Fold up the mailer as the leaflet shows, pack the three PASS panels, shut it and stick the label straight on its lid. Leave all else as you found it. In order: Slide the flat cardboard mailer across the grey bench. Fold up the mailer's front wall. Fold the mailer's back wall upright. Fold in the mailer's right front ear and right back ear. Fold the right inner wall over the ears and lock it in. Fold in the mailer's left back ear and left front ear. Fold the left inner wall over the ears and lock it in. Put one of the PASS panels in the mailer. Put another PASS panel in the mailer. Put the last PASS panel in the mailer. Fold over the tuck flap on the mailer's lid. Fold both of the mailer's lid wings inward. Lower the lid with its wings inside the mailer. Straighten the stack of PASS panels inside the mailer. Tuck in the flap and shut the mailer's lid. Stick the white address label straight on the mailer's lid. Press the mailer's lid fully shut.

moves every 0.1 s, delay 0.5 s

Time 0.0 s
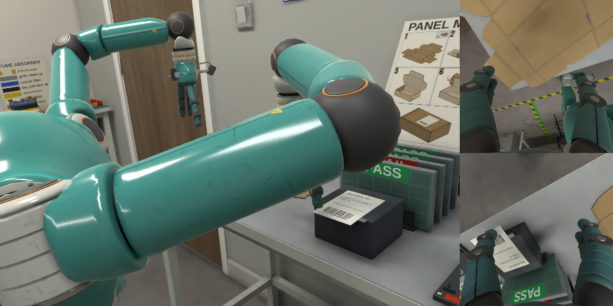C517 R528566416501600500470500596126t500425646i512574647m488574647e530519343 L470545504500600501530501405126t500575645i512426647m488426647e396497506

hold
R500498500 L500498500
R500492500e501504502 L500492500e500497503
R500484500e501503503 L499485500e500493505
R500479500500500499500e499496503 L500479500500500499500e500488505
R500474500e498490504 L500475500e501487505
R500472500e497487503 L499473500e502487505
R500477500500500500500e497486502 L499477500e502488505
R500479500e496485501 L500479500e502489506
R500479500e496484501 L500479499501500500500e503489506
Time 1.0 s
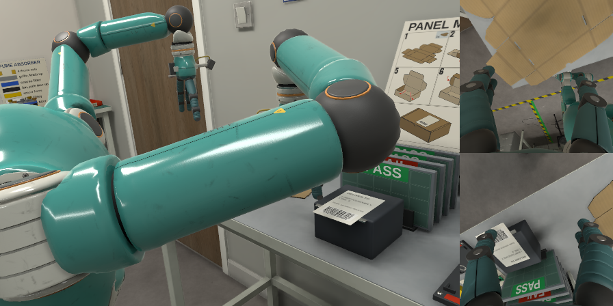C517 R528561416501600500470500595126t500425646i512574647m488574647e530519343 L470540504501600501530501405126t500575645i512426647m488426647e396495507

R500480500500500499500e495484501 L500480499e502489506
R499479500e495483501 L500480500500500499500e501487505
R500477500e493481501 L499477501e498478500
R500478501e492480501 L499478501e494465492
R499479500e492481500 L499479500e493457487
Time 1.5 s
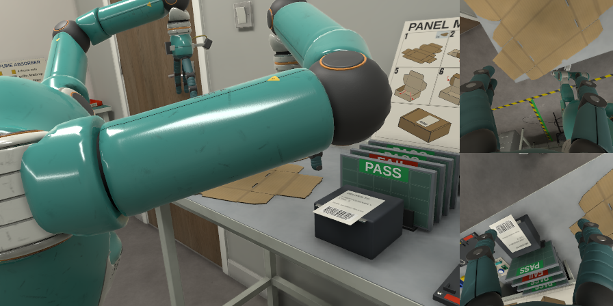C517 R528547416502600500470500596126t500425646i512574647m488574647e528512345 L470526503502600501530500405126t500575645i512426647m488426647e397488510

R500482500e491484501 L500481500e494456485
R500485500e490487501 L501484500e496456484
R501492500500500501500e489490500 L502491501500500501500e499458484
R501500501500500502500e492499501 L502499501e502474490
R501504500e497505502 L501503500499500501500e502492497
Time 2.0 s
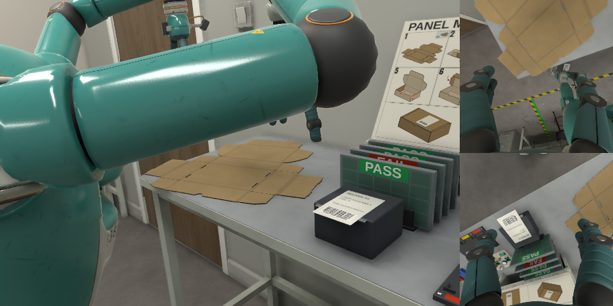C517 R528535416502600500470501595126t500425646i512574647m488574647e525502346 L469515504502600501530501405126t500575645i512426647m488426647e396477510

Le502503501
L500498501
R500497500
hold
B501502506
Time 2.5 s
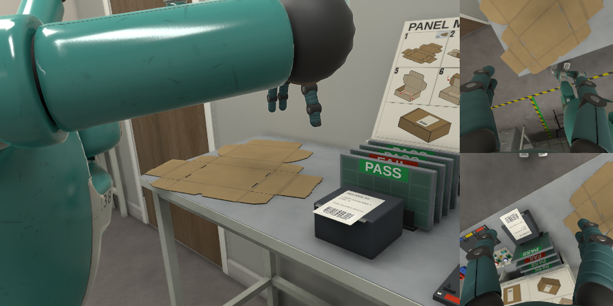C517 R528531416500600500470500596126t500425646i512574647m488574647e519497346 L470510503500600501530501404126t500575645i512426647m488426647e396455502

B503506519
L500500501 B505511535
B507515549
B509519560
B510521567
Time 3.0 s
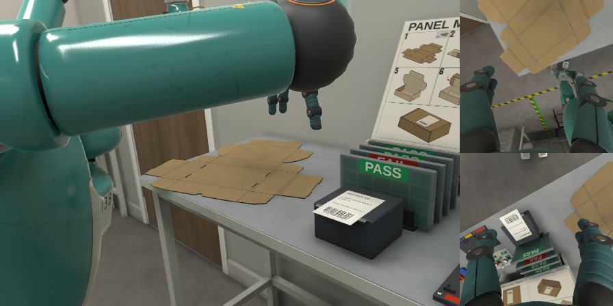C517 R528531416501600500470500595126t500425646i512574647m488574647e520498346 L470510504501600501530500405126t500575645i512426647m488426647e395456502

B510521569
B509520565
B508518557
B507514546
B505509531
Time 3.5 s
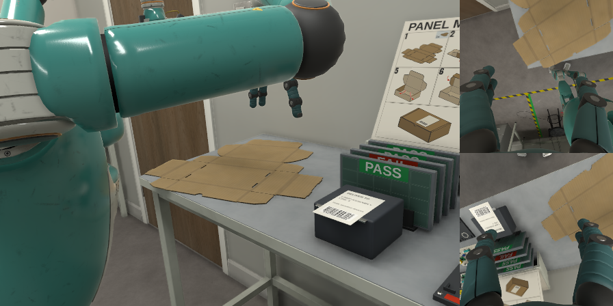C517 R519531448500600500452500588126t500425646i512574647m488574647e525498378 L445510522500600501548500412126t500575645i512426647m488426647e372456507

B502504515
hold
hold
hold
hold
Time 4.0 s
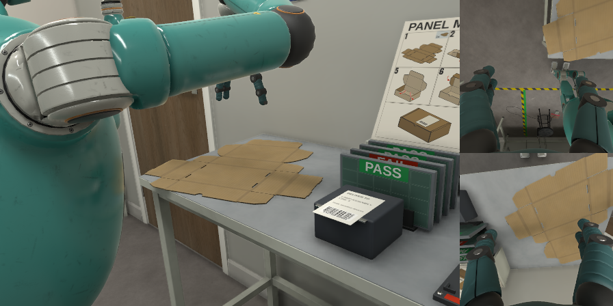C517 R505531477501600500437501577126t500425646i512574647m488574647e524498406 L418510536501600501563500423126t500575645i512426647m488426647e351456507

hold
hold
hold
R500500500 L500500500
L499501502500498500500
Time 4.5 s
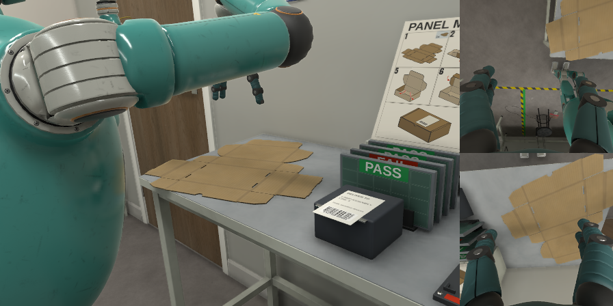C517 R504531478501600500436500577126t500425646i512574647m488574647e523498410 L417510536500600501564500423126t500575645i512426647m488426647e348456506

L498504504499494499500
L497507506499490497500
L496510509498486496500
L496514511497481496500e491518509
L496518513496477496500
L496523514495474496500
L498527513494472495500e489530512
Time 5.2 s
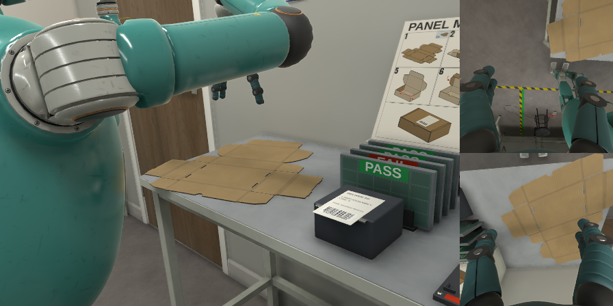C517 R504531478501600500436500577126t500425646i512574647m488574647e523498410 L416511537501600500569499427126t500575645i512426647m488426647e347458507

L501531511493470495500e491536514
L505535509491469496500e494538515
L508538507489468497500e498538514
L513541504488468499500e503538514
L517542500488469500500e506538513
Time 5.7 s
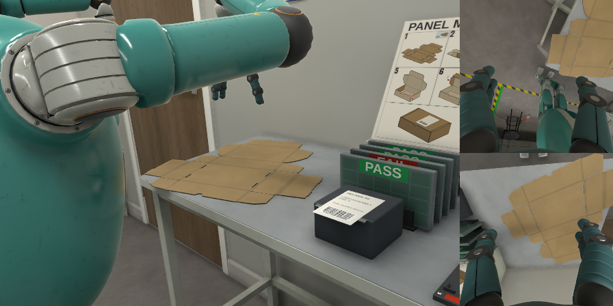C517 R504531478501600500436500577126t500425646i512574647m488574647e523498410 L414521544511599495591488461126t500575645i512426647m488426647e341470512

L522542495487470500500
L525541491487471501500
L528538488487474502500
L529535485488477503500
L529532483489479504500
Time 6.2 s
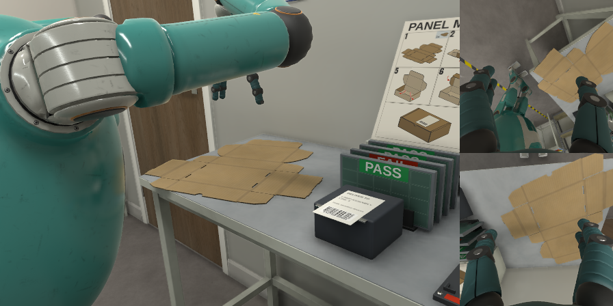C517 R504531478501600500436500577126t500425646i512574647m488574647e523498411 L419541548522597486596481521126t500575645i512426647m488426647e341491520

L528528482490482504500
L525524482491484503500
L522519483492487503500
L519515485494490503500
L515511488495492502500
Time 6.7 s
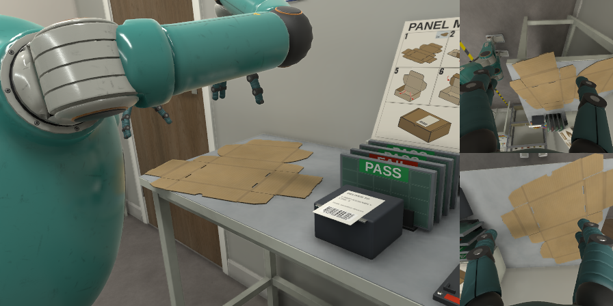C517 R504531478501600500436500577126t500425646i512574647m488574647e523498410 L432560543528593477577493564126t500575645i512426647m488426647e347507524

L510508492497495502500
L505504496499498501500
hold
hold
hold
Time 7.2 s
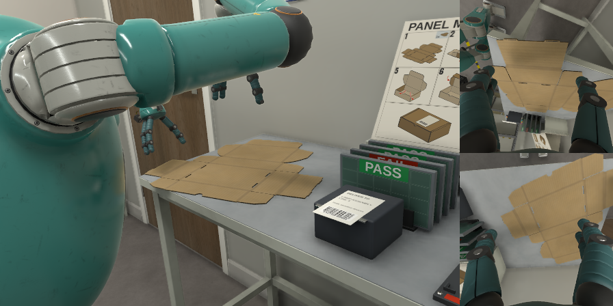C517 R504531478501600500436500577126t500425646i512574647m488574647e523498411 L446573533530590469555510583126t500575645i512426647m488426647e358520527

R509515500499511504500e505499493
R519529501499523509500e509500487
R524535501499528511500e510509486
R523534501499527511500
R522535500498527511500
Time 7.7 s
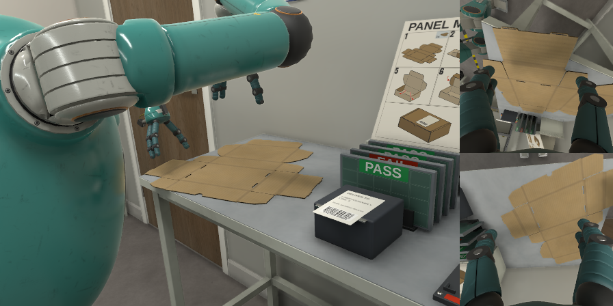C517 R504531478501600500436500577126t500425646i512574647m488574647e523498410 L448574531530590469552512584126t500575645i512426647m488426647e359521527

R523533501498527510500
R523534501499527510500
R522535500499527510500
R522535500499528510500
R522534501499527510500
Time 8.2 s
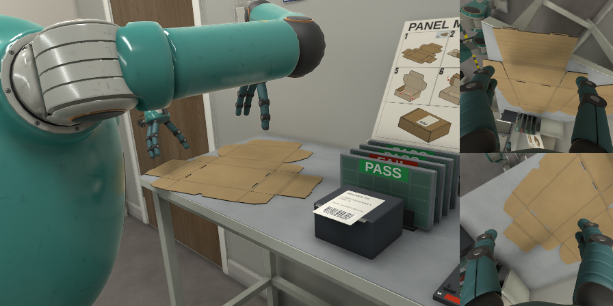C517 R515548479482598501479495598126t500425646i512574647m488574647e527504404 L448574531530590469552512584126t500575645i512426647m488426647e359521527

R522534501499527510500
R520533500498525509500
R513521500499516506500
hold
hold
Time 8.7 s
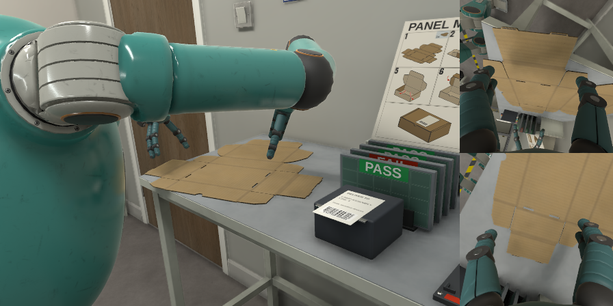C517 R527567479467593512530498595126t500425646i512574647m488574647e528517400 L448574531530590469552512584126t500575645i512426647m488426647e359521527

hold
hold
hold
R504516495 L500518497
R508530492 L500533495
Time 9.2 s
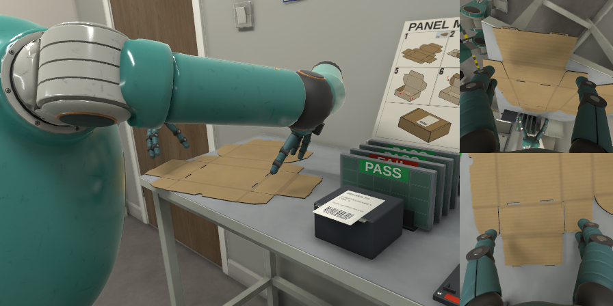C517 R532576480462590520553504585126t500425646i512574647m488574647e528522398 L448574531530590469552512584126t500575645i512426647m488426647e359521527

R505528494 L500531496
R499514498 L500516498
R491506495500502500500 L497509497500501500500
R484503491500504500500 L495508495498503501500
R479501484500507500500 L496506498498507502500
R475500477499510500500m500496502 L498505501497511503500t500496502
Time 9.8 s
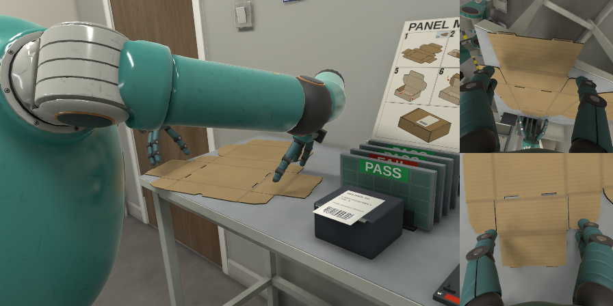C517 R534582477462590519552504585126t500425646i512574647m488574647e527525398 L448582530530590468552512584126t500575645i512426647m488426647e359525526

R473500473499512501500m500495502 L501505502497513502500t500494502
R473500473500512501500e508504459 L503505503497514502500t500494503
R473500473500512501500m500494502 L504505503497514502500t500493503
R474500475499512501500m500494502 L503505502497514503500
R483500484499508501500 L502506500497510503500t500494502
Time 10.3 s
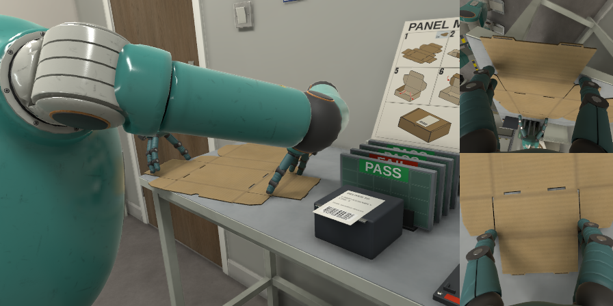C517 R528586473464591522557503582126t500425646i512574647m488577645e530530388 L447585529531590469556509582126t500579644i512426647m488426647e358526525

Rm500495502 L502506497t500494502
Rm500495502
hold
Lt500494503 B499500500
B490500500
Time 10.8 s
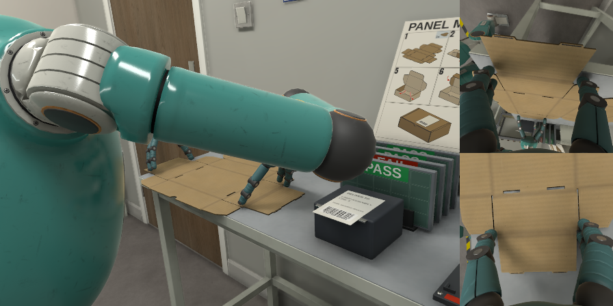C517 R513586458471591530575502566126t500425646i512574647m488575646e534533365 L447584532522591464574509567126t500576645i512426647m488426647e365527527

Lt500493503 B476500500
B463500500
Rm500491504 Lt500486506 B459499500
Rm500490504 Lt500484506 B465499500
Lt500484506 B481500500
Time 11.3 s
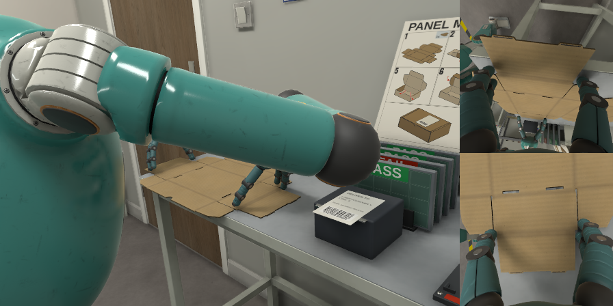C517 R512586457471591531576503565126t500425646i512574647m488575646e533533364 L448585532522590463575509566126t500577645i512426647m488426647e364527526

Lt500485505
Rm500498501
hold
Rm500504499
Rm500506498 Lt500495502
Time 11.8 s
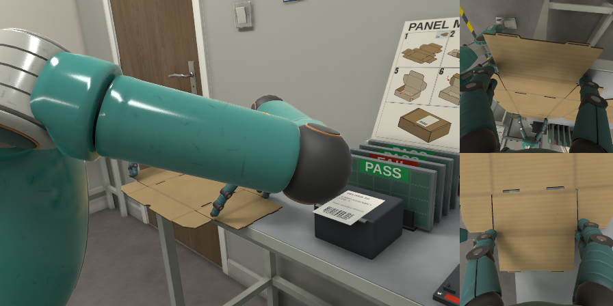C517 R499586445471591531576502565126t500425646i512574647m488572647e521533354 L435585520522590463575509565126t500579644i512426647m488426647e353528515

Rm500507498 Lt500495502
Rm500508497 Lt500496501
Rm500508497 Lt500497501
Rm500507497 Lt500498501
R501500501500500500500t500502500i500499500m500504498 L501501501500500500500t500498500i500502500m500502500
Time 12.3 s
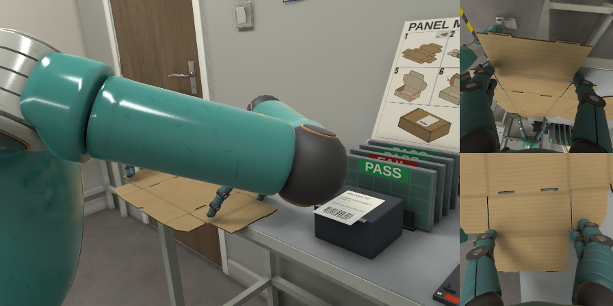C517 R499585445471591531576502565126t500425646i512574647m488567649e520533353 L434584520522590463575508565126t500571647i512426647m488426647e352527515

R498494499t500510500i500490500m500492499 L505495496499501501500t500492499i500510500m500510500
R494486497499501501500t500512500i500488500m500488500 L510486490495502503500t500491498i500512500m500512500
R482486497504501502500t500511500i500489500m500488500 L521486482495502502500t500492499i500511500m500511500
R466493499511500501500t500508500i500490500m500489500 L530494476496501499500t500494499i500511500m500511500
R456498501515499501500t500506500i500489500m500489500 L536500472497500497500t500495500i500511500m500511500
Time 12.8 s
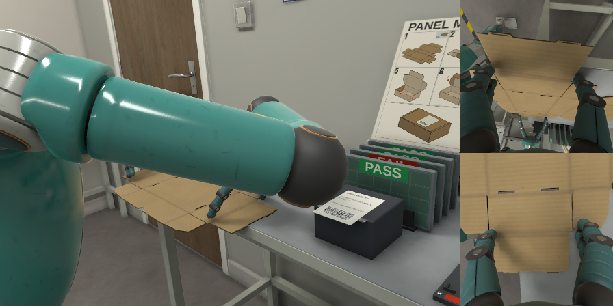C517 R499586445471591531576502565126t500425646i512574647m488574647e520533353 L434584520523590463575508565126t500571647i512426647m488426647e352527515

R454497503517498501500t500505500i500489500m500489500 L537500472497499496500t500495500i500510500m500510500
R454498502517498501500t500506500i500497500m500496500 L538501472497499496500t500494500i500504500m500504500
R455499502517499501500t500507500i500497500m500496500 L537501473497499496500t500493500i500503500m500503500
R455499503517499501500t500500501i500497500m500496500 L537500473497499495500t500498500i500505500m500505500
R455499503517498500500t500496500i500501500m500499500 L537501473498500495500t500504500i500500499m500500499
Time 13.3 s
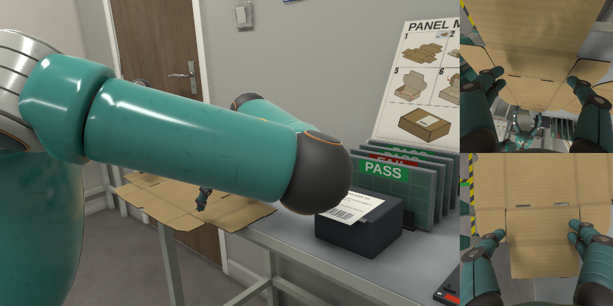C517 R488581444470587540576497564101t500440646i512558647m488558647e520533349 L445580511522588458577511563099t500559646i512443647m488443647e358529516

R467506500518498497500t500502499i500499500m500499500 L532508477498500496500t500499500i500501500m500501500
R485516497519497492500t500504499i500498500m500497500 L524517482t500486500i500510500m500510500
R494523496519497489500t500518499i500487499m500487499 L513521489499499499500t500497499i500501500m500501500
R497524496518497489500t500501500i500500499m500499500 L505518496t500500499i500498500m500498500
R497518497513498492500t500499500m500504500 L499517499
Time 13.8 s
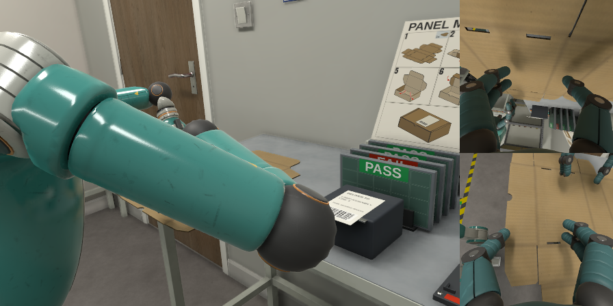C517 R463580446468570564575477563086t500446647i512550647m488549647e513546342 L466580497530584454577508564084t500552646i512452647m488452647e373535513

Ri500506500 Lt500506500i500495501
Lt500507501
R502500501500500500500 Lt500508501i500494502
Lt500510501i500494502
Lt500511500i500493502
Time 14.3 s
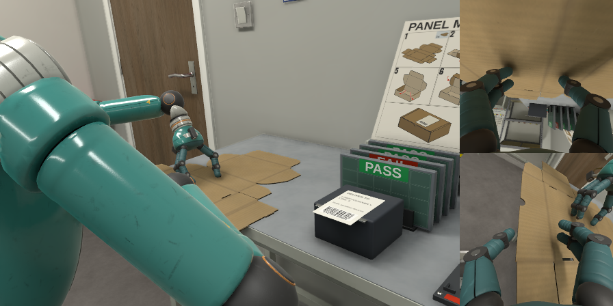C517 R455589445472548583564445554077t500452646i512546646m488545647e499561327 L475584490534581452577506564075t500545645i512454645m488452647e382540510

R502500502 Lt500512500i500492502
R510499508 Lt500512500i500491502
R521499515501500499500 Lt500513500
R522490516495501503500 Li500490502
R516478512485502510500e532471529 Lt500512499i500489501
R515470512478503513500
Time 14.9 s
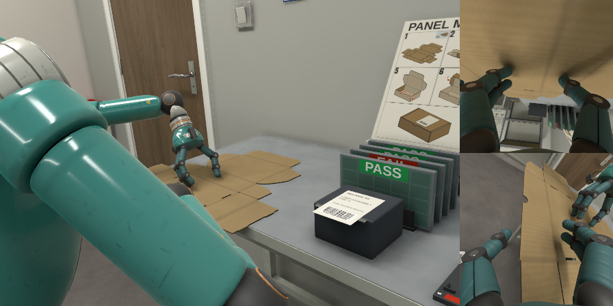C517 R455589445472548583564444553082t500450646i512549647m488549647e498561326 L475584490533581452577506564076t500546645i512454646m488451647e382540510

R519470517475503513500 Li500488501
R525477523477503511500t500504500 Lt500506500i500487501
R530483527480502509500t500504500 Lt500504500
R530492528484501507500t500504500 Li500487500
R529502527489501505500t500506500 Lt500503500i500486500
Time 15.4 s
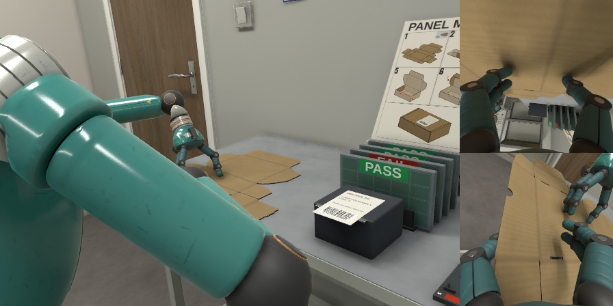C517 R463584450470556577569458558085t500447645i512549647m488549647e511550339 L476584491533581452577506564084t500553646i512454647m488451647e382540510

R524507521494501503500t500509500 Lt500502500
R517507514497501501500t500511501 Li500485500
R506499506t500513501 Lt500501500
R497488497499501501500t500514501 Li500485500
R490476491498500502500t500513500 Lt500500499i500484500
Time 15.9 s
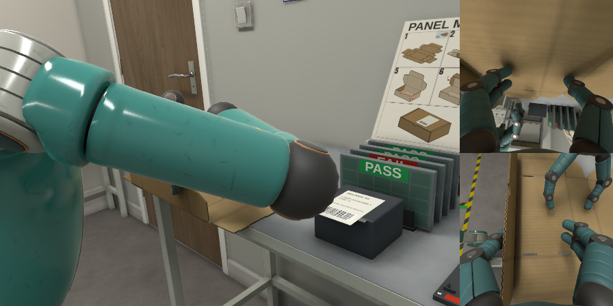C517 R475577460463574556576490564087t500445645i512549647m488549647e518537357 L476584491533581452577506564084t500554646i512454647m488451647e382540510

R486468488497500503500 L495516498t500502500i500482499m500498500
R484475504498499501500 L495504499t500503500i500481499m500497500
R484491525500497498500t500498500 L494487501t500500501i500484499m500500499
R484500540501496496500t500493500 L488480514497498501500t500496501i500505500m500501500
R484501543501496496500t500493500 L480483528494497501500t500495500i500513500
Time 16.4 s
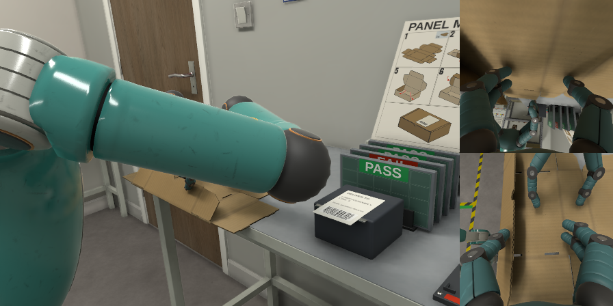C517 R480577465461577551577496564083t500449646i512549647m488549647e518535362 L476584491533581452577506564084t500553645i512453647m488451647e382540510

R484506538501496496500t500495500 L473495536492497503500i500513501
R486511532502497496500 L471498539492497503500i500508500
R489522519e488506517 L471499539492496503500
R491535504 L472499538492496503500
R495531497500500500500 L472499538492497503500
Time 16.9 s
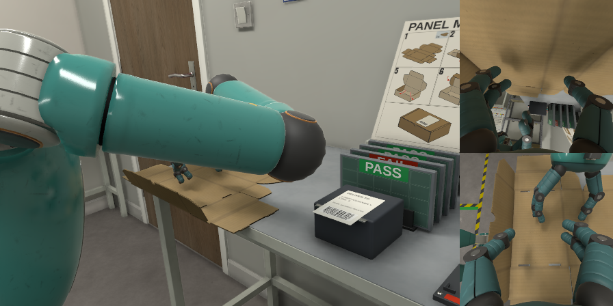C517 R471567474460578548574496567079t500453645i512549647m488549647e515531378 L472579494533581451576509565090t500553646i512440646m488451646e378537512

L472499538492497503500
L472498539493497503500
R500501499 L472500538493497503500
L480500526495498502500
L492500510498499501500
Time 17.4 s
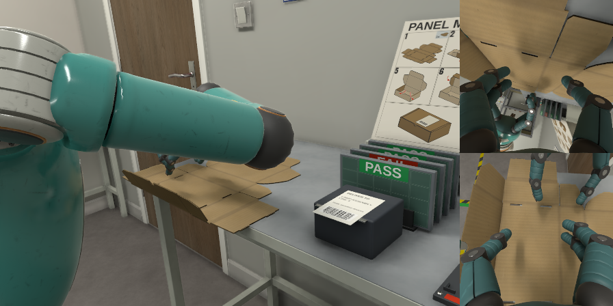C517 R465579485462579548571492570082t500450645i512549647m488549647e509536385 L456577515533574441571522567083t500550645i512450646m488451647e371533514

R500501500 L499501501
hold
hold
hold
hold
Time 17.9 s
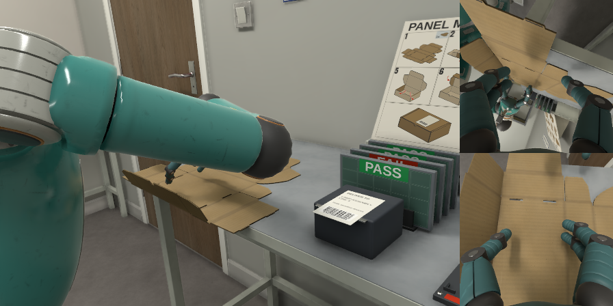C517 R465580485462579548571491570082t500450645i512549647m488549647e509536385 L444576531533568434567533567082t500550645i512451646m488451647e372530515

L500502500
L501502501
hold
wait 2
R498511498 L499504498
R496522497500499500500 L498507496
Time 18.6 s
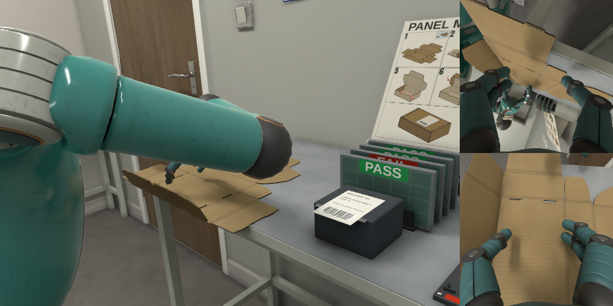C517 R465580485462579548571491570082t500450645i512549647m488549647e509536385 L443576531533568434566533567082t500550645i512451646m488451647e373530515

R497523498 L498508495499500500500
R499515500501500499500 L498507496
R500509498505500493500 L498508496499501499500
R498508497509501487500 L498509496
R498507497511501483500 L499508497
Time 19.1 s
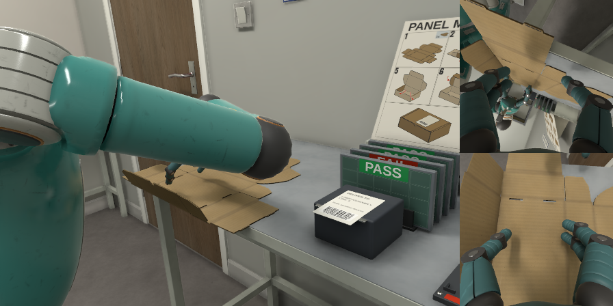C517 R464583484462579548571492570082t500450645i512549647m488549647e508538385 L443577531533568434566533567082t500550645i512451646m488451647e372531515

R498507497511501483500t500501501 L501507495
R500508499507501488500 L512504483500500499500
L524502470
L528500466500500498500e499513495
Rm500498501 L526498468500500497500
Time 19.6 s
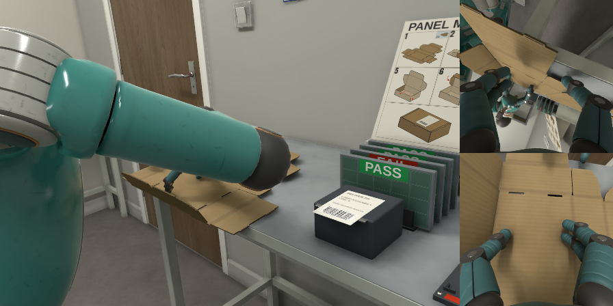C517 R463585483469577555569477569083t500449645i512549647m488549646e509540382 L442581528533567433567533566082t500550645i512451646m488451647e371533514

Rt500500501 L524500471498499497500
R505511502500501499500 L523504474496500497500t500499501
R507513503495501505500 L517505481497500498500
R509514504490501511500t500508502 L511502491500499498500t500496501
R509515505487500514500t500511502 L507501495502498498500t500495501
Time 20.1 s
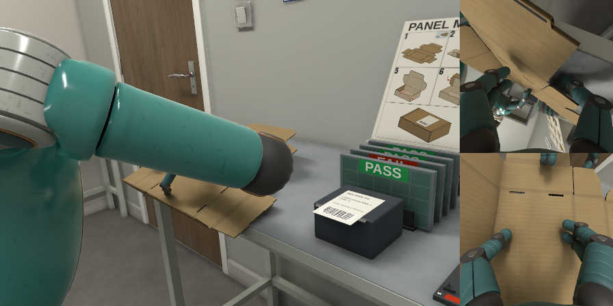C517 R462584483478576562565464567082t500450645i512549647m488550646e509541381 L450582518535567434568531567082t500550645i512451646m488451647e369537513

R509514505488500514500t500513502 L505501499502497498500t500495501
R507513503493501508500t500514501 L503499502
R504511500497501502500t500512500m500501500
Rt500500499m500504501
Rt500495499
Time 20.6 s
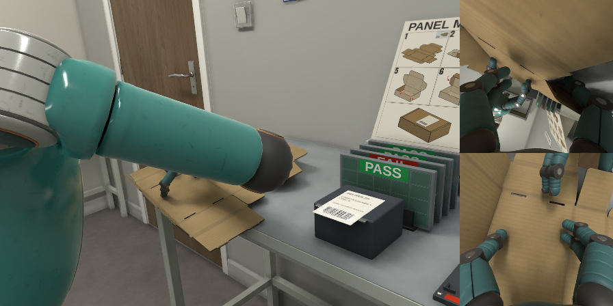C517 R462585483467578553569481570089t500442645i512549647m488548647e508539383 L460582508541563434567528569084t500552645i512451646m488451647e370541511

Rt500490499i500503500m500509501 Lt500499499
R500509497495501504500t500485499i500508500m500515501 L500499501500501500500
R499508497494502507500t500486499m500517501 L500499502500503500500
R499507497493503508500t500493500m500516500e499501502 L500500502500503501500
R498507497494503506500t500500501m500513499 L500501501500503501500t500496500
